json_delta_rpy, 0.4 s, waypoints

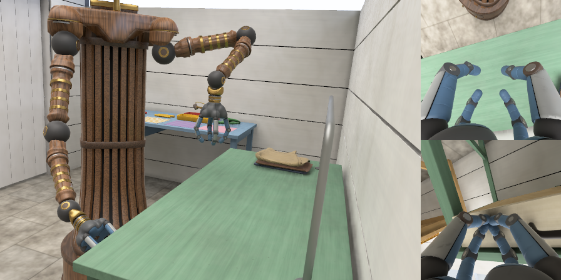R 864 -66 695, 79 55 -28, -8 55 83, 3, tips 0 -15 178, 8 -2 175, -3 8 175, -13 -5 178. L 455 404 999, 0 -1 -100, -98 17 0, 70, tips 0 45 179, 45 0 179, 0 -45 179, -44 0 178. Base. Camera 1891 -164 1343, -91 36 -22, 35 93 7

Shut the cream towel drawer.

{"right": {"position": {"x": 11.4, "y": 12.3, "z": 4.0}, "rotation": {"roll": 0.0, "pitch": -0.3, "yaw": 0.3}, "grip": 0.00, "thumb": {"thumb_x": 0.0, "thumb_y": 2.7, "thumb_z": -1.4}, "index": {"index_x": 0.0, "index_y": 6.1, "index_z": 1.3}, "middle": {"middle_x": -0.3, "middle_y": 0.2, "middle_z": 0.8}, "ring": {"ring_x": 4.0, "ring_y": 1.1, "ring_z": -1.7}}, "left": {"position": {"x": 1.2, "y": 0.5, "z": -1.0}, "rotation": {"roll": -0.1, "pitch": 0.1, "yaw": 0.0}, "thumb": {"thumb_x": 0.0, "thumb_y": 0.1, "thumb_z": 0.0}, "index": {"index_x": 0.1, "index_y": 0.0, "index_z": -0.1}, "middle": {"middle_x": 0.0, "middle_y": -0.1, "middle_z": -0.1}, "ring": {"ring_x": -0.1, "ring_y": 0.0, "ring_z": -0.1}}, "base": {"forward": 0.4, "left": 0.1, "turn_left": 0.1}}
